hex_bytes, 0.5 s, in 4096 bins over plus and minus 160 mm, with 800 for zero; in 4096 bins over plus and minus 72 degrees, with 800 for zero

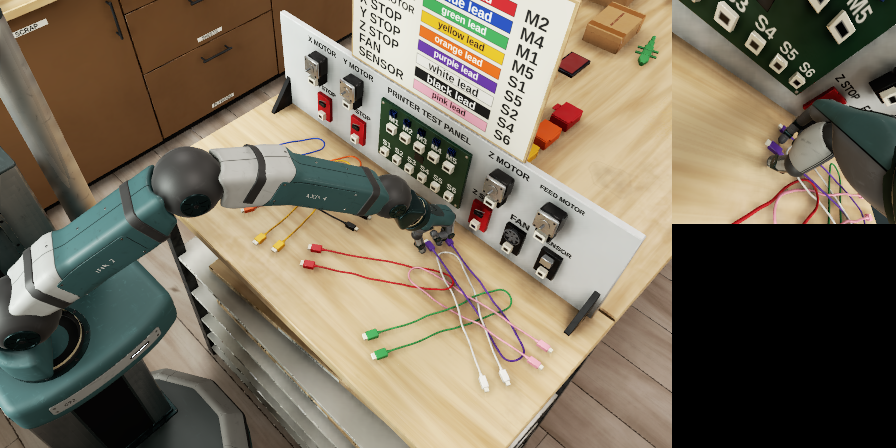R 187 993 730, 3 100 -6, 90 0 44, 13, tips 15 27 125, 15 67 126, 7 44 75. Base. Camera 1009, -1 78 62, 100 1 0

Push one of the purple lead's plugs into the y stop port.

8028038258018017FDF4580185380580C7B5805800800800800800800
